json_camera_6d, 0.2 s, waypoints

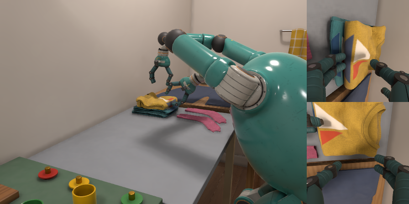R 40 -113 1481, -8 95 30, -90 -20 38, 67, tips 0 -43 146, 12 42 147, -12 42 147. L 93 -23 1380, -70 53 48, -57 -82 7, 50, tips 0 34 145, 12 -33 146, -12 -33 147. Base. Camera 425, -1 -97 -26
{"right": {"position": [0.040, -0.113, 1.481], "rotation": [-0.424, 0.243, -0.872, -0.902, -0.201, 0.383], "gripper": 0.067, "thumb": [0.000, -0.043, 0.146], "index": [0.012, 0.042, 0.147], "middle": [-0.012, 0.042, 0.147]}, "left": {"position": [0.093, -0.023, 1.380], "rotation": [-0.433, 0.224, -0.873, -0.570, -0.818, 0.073], "gripper": 0.050, "thumb": [0.000, 0.034, 0.145], "index": [0.012, -0.033, 0.146], "middle": [-0.012, -0.033, 0.147]}, "base": [0.000, 0.000, 0.000]}

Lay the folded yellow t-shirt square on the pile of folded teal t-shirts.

{"right": {"position": [0.040, -0.113, 1.481], "rotation": [-0.424, 0.243, -0.873, -0.902, -0.201, 0.382], "gripper": 0.068, "thumb": [0.000, -0.043, 0.146], "index": [0.012, 0.042, 0.146], "middle": [-0.012, 0.042, 0.147]}, "left": {"position": [0.088, -0.022, 1.383], "rotation": [-0.434, 0.224, -0.873, -0.570, -0.818, 0.073], "gripper": 0.050, "thumb": [0.000, 0.034, 0.145], "index": [0.012, -0.033, 0.146], "middle": [-0.012, -0.033, 0.146]}, "base": [0.000, 0.000, 0.000]}
